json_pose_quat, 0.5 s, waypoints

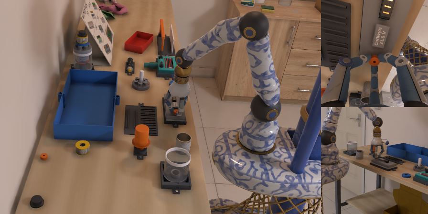R 372 -153 58, 1 0 -100, -95 30 0, 20, tips 0 -18 146, 15 9 146, -16 9 146. Base. Camera 574 1213 994, -8 -83 -56, -100 3 9
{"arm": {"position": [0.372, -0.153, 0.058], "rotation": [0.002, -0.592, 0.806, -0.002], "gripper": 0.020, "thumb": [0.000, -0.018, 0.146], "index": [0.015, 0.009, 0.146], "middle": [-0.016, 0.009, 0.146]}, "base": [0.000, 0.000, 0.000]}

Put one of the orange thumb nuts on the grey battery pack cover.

{"arm": {"position": [0.372, -0.154, 0.058], "rotation": [0.002, -0.597, 0.802, -0.001], "gripper": 0.026, "thumb": [0.000, -0.020, 0.146], "index": [0.017, 0.010, 0.146], "middle": [-0.019, 0.011, 0.146]}}
